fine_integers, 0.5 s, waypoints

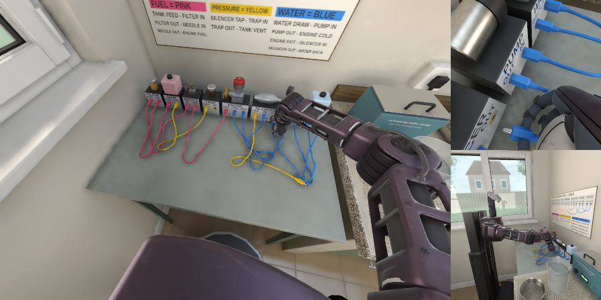R 620 37 28, 33 66 -67, 15 -74 -66, 2, tips 13 29 90, 18 48 92, 5 38 52, -8 37 46, -18 35 42. Base. Head 23 56. Camera 117 26 531, 51 22 -83, 39 -92 0
62028,3708,2809,-23524,-258,-4795,190,1299,2859,9037,1845,4815,9160,518,3802,5167,-842,3684,4636,-1838,3529,4196,0,0,0,3989,9797

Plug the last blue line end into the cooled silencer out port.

63287,3944,2678,-23500,-251,-4929,0,1575,4062,8435,1755,3796,8561,517,3864,5184,-850,3698,4631,-1838,3529,4296,23,6,2,3985,9797
